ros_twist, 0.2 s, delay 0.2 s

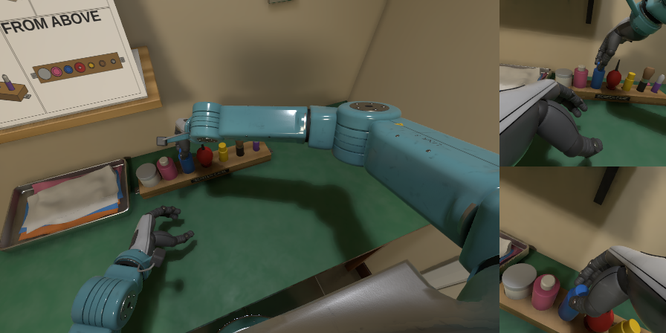R 600 5 876, 4 33 -94, 100 -4 3, 19, tips 14 29 124, 21 61 125, 4 66 125. L 408 49 834, 24 -70 -67, -95 -32 0, 52, tips 15 -14 124, 21 -81 126, 4 -80 125. Base. Head -20 53. Camera 134 -26 1365, 57 -21 -80, -34 -94 0

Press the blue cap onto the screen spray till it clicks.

right_twist: {linear: {x: 0.000, y: 0.000, z: 0.000}, angular: {x: 0.00, y: 0.00, z: 0.00}}
right_gripper: {position: 0.036}
right_thumb: {thumb_x: 0.005, thumb_y: -0.033, thumb_z: 0.000}
right_index: {index_x: 0.000, index_y: 0.042, index_z: 0.000}
right_middle: {middle_x: 0.000, middle_y: 0.034, middle_z: 0.000}
left_twist: {linear: {x: 0.000, y: 0.000, z: 0.000}, angular: {x: 0.00, y: 0.00, z: 0.00}}
left_gripper: {position: 0.052}
left_thumb: {thumb_x: 0.000, thumb_y: 0.000, thumb_z: 0.000}
left_index: {index_x: 0.000, index_y: 0.000, index_z: 0.000}
left_middle: {middle_x: 0.000, middle_y: 0.000, middle_z: 0.000}
cmd_vel: {linear: {x: 0.000, y: 0.000}, angular: {z: 0.00}}
head: {pan: 0.00, tilt: 0.00}
